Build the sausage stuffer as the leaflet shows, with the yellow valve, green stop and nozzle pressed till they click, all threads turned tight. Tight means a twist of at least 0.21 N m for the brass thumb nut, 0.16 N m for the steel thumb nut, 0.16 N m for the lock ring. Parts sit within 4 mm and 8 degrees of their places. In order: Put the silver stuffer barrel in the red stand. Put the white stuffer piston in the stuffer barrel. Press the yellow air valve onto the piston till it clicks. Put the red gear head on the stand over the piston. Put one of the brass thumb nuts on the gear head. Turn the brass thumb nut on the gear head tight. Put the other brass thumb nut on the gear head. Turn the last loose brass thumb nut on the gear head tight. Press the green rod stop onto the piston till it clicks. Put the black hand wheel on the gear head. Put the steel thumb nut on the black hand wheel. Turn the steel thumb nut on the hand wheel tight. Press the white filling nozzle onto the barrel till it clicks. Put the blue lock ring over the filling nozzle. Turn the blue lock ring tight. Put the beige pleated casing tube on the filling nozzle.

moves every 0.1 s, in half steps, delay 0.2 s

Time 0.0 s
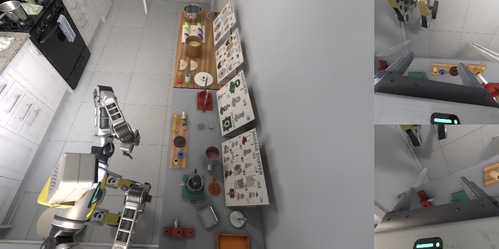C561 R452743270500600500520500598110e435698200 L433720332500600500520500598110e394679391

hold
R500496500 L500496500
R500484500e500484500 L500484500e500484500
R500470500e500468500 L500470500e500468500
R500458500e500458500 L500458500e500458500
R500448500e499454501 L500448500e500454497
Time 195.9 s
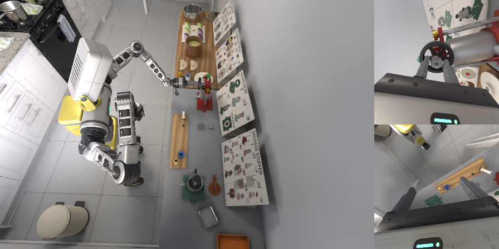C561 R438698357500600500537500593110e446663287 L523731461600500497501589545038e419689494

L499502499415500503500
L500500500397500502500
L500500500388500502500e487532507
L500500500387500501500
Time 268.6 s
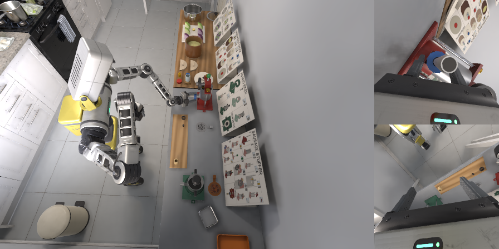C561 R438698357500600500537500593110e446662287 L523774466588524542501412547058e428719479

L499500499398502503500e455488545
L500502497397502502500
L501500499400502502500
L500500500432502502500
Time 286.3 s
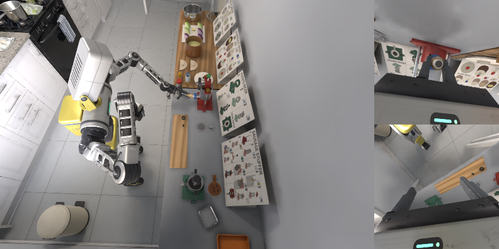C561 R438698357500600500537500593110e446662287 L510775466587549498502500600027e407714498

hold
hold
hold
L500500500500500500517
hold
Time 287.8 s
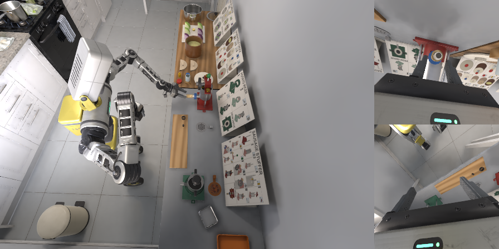C561 R438698357500600500537500593110e446662287 L501769466587549497503500600044e399709503

L439400500
L448412500
L460430501
L472450501
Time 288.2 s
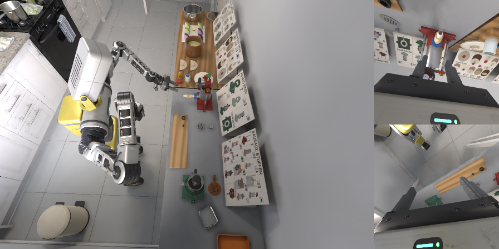C561 R438698357500600500537500593110e446662287 L486749467587549498503500600044e383699508

L486474500
L497492500
hold
hold
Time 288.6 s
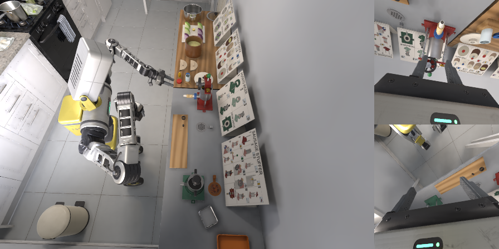C561 R438698357500600500537500593110e446662287 L479738467587549497503500600044e373696509

hold
hold
L500500500
hold
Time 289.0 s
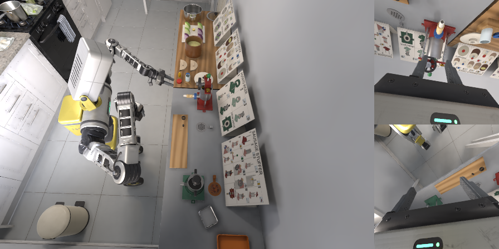C561 R438698357500600500537500593110e446662287 L480738467587549497503500600044e373696509

hold
hold
hold
hold
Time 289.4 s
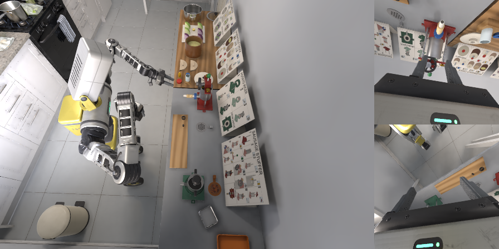C561 R438698357500600500537500593110e446662287 L480738467587549497503500600044e373696509

done
